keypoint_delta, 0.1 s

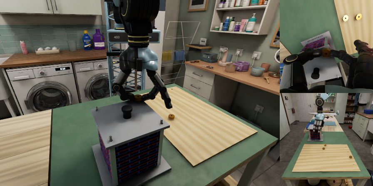R -3 239 436, 0 100 1, 100 0 5, 21, tips 0 -24 157, 30 95 176, 0 20 159, -30 98 175. Base. Camera 413, 0 44 90, 100 -1 0

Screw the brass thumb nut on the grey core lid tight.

R500499500516500511484500489t500505498i500500500m500491496r500499501 B500500500
